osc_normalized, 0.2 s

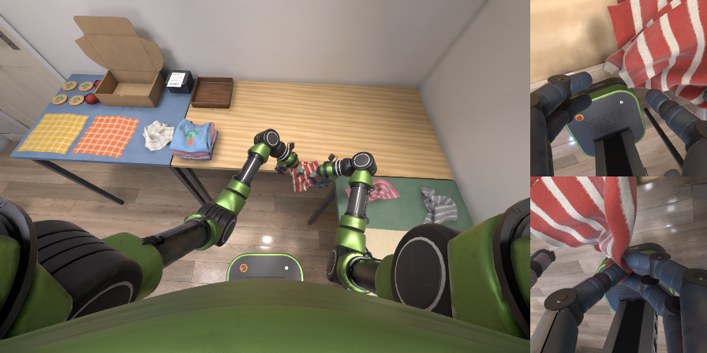R 475 -220 28, 5 27 -96, -23 -94 -27, 0, tips 0 -2 145, 12 16 143, -12 10 148. L 520 -115 29, 0 -20 -98, -38 -91 18, 51, tips 0 35 146, 12 -33 147, -12 -33 147. Base. Head 0 63. Camera 97 -1 829, 45 0 -89, 0 -100 0

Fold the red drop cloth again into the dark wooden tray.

[0.000, 0.000, 0.000, 0.000, 0.000, 0.000, 1.00, 0.000, 0.000, 0.000, 0.000, 0.000, 0.000, 0.000, 0.000, 0.000, 0.001, 0.012, 0.001, 0.033, 0.001, 0.014, 0.19, 0.000, 0.000, 0.000, 0.000, 0.000, 0.000, 0.000, 0.000, 0.000, 0.000, 0.000, 0.000, 0.000, 0.000]
